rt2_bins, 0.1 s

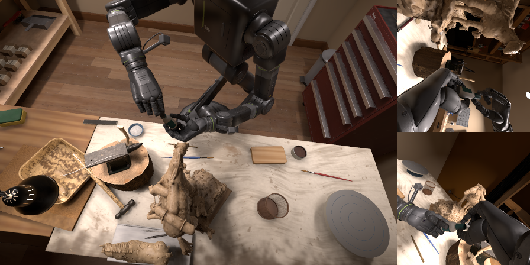R 470 196 283, 1 31 -95, 25 92 30, 6, tips 15 32 124, 15 61 126, 6 44 75, -10 40 66, -22 39 59. L 452 216 237, 49 -60 64, -86 -24 44, 12, tips 13 -28 124, 15 -67 125, 6 -45 63, -10 -43 56, -22 -42 51. Camera 613 511 785, -34 -33 -88, -77 63 6

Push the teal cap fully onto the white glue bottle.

0 129 128 128 126 127 128 255 128 132 127 129 124 127 128 128 127 128 128 128 128 128 128 128 128 128 128 128 128 255 128 128 128 128 128 128 128 128 128 128 128 128 128 128 128
